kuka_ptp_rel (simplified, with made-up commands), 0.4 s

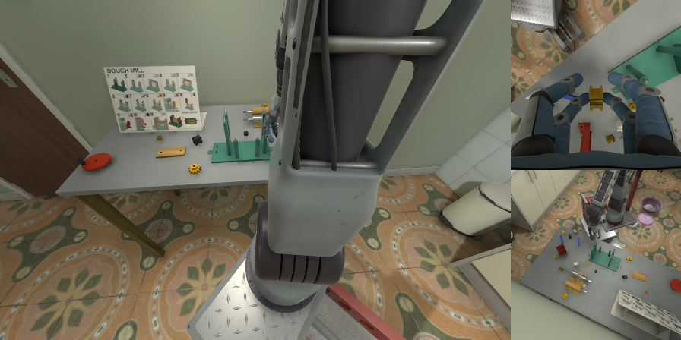R joints 55 2 131 0 47 -64, 517 -296 133, 0 -1 -100, 99 17 0, 36, tips 18 -26 147, 18 26 147, -18 16 150, -18 -16 150. Torso joints 308. Base. Head -51 47. Camera 291 128 480, 43 -53 -73, -78 -62 0

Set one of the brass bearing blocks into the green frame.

PTP_REL {A1 -0.39, A2 -2.93, A3 -5.26, A4 0.49, A5 8.24, A6 39.79}
GRIP(35.3)
